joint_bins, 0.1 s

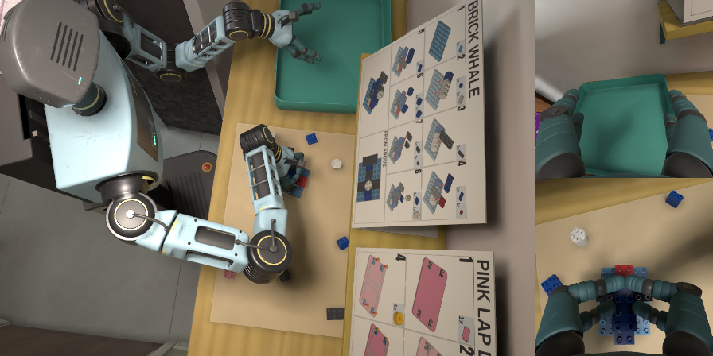R joints 78 36 -107 117 -137 92 36, 449 -163 79, 42 -33 -85, -61 -79 0, 0, tips 19 -6 108, 19 7 109, -19 18 109, -19 -18 110. L joints 17 3 -14 125 -5 -80 82, 577 155 277, 88 -7 -47, -22 -93 -28, 112, tips 19 66 131, 19 -66 131, -19 -66 131, -19 66 131. Torso joints 731. Base. Camera 308 -390 1147, 5 22 -97, 96 -27 -1

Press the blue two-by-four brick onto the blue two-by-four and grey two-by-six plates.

128 128 128 128 128 128 128 0 128 128 128 128 128 128 128 128 128 128 128 128 128 128 128 128 128 128 128 255 128 128 128 128 128 128 128 128 128 128 128 128 128 128 128 128
